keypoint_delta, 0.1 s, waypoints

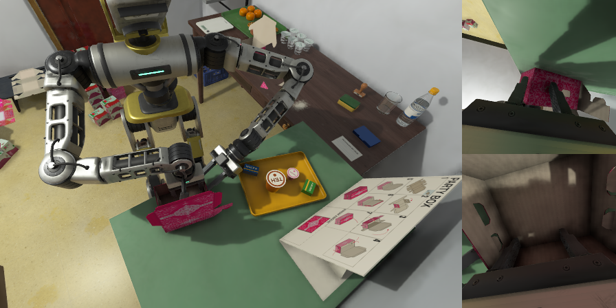R -99 717 333, 0 100 0, -93 0 -36, 80. L -38 694 360, -69 50 -52, 60 0 -80, 43. Base. Camera 1570, 6 82 56, 100 -7 0

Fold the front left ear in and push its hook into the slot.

R500506500504500501495500498 L494498497497500502498500503 B500500500
